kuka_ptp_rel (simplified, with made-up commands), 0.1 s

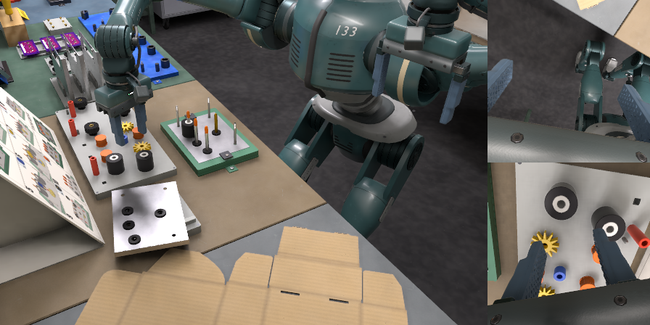R joints 114 30 -115 79 -67 82 -53, 535 -176 94, -1 0 -100, 99 11 -1, 50. L joints 156 66 -115 111 -52 115 -133, 308 319 284, 0 0 -100, 0 -100 0, 110. Torso joints 253. Base. Camera 970 606 657, -57 -57 -60, -71 70 0

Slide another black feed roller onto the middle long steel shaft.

R: PTP_REL {A1 -1.47, A2 -1.82, A3 0.39, A4 -4.50, A5 -0.06, A6 0.57, A7 -3.39}
